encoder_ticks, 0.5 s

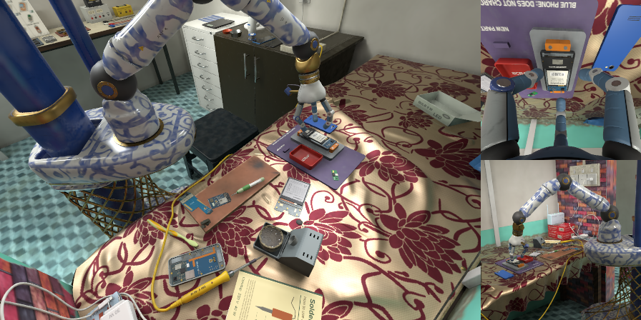R joints 0 47 12 83 -34 44 19, 650 14 80, 21 -22 -95, 96 22 16, 63, tips 0 -40 147, 34 20 146, -34 19 146. Torso joints 455. Base. Camera 385 -590 541, 0 71 -71, 100 -6 -6
2050,2588,2182,2992,1662,2553,2261,63,0,-40,147,34,20,146,-34,19,146,455,0,0,2048

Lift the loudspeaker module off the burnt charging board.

2044,2589,2165,3011,1657,2533,2290,63,0,-40,147,33,21,146,-35,20,146,455,0,0,2048
